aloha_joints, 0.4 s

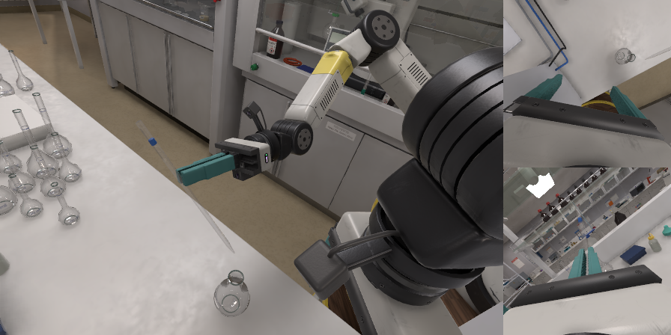R joints 40 50 57 112 -36 -37 2, 775 2 340, 82 58 4, 54 -73 -42, 8. L joints 4 19 0 86 -10 74 -1, 592 238 328, 0 0 -100, 0 -100 0, 110. Camera 741 335 647, -16 -75 -64, -99 9 14
[0.073, 0.329, 0.006, 1.505, -0.167, 1.299, -0.023, 1.00, 0.692, 0.868, 0.992, 1.952, -0.620, -0.654, 0.032, 0.07]

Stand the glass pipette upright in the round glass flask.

[0.073, 0.329, 0.006, 1.506, -0.168, 1.298, -0.022, 1.00, 0.716, 0.953, 1.012, 2.038, -0.890, -0.856, -0.060, 0.00]
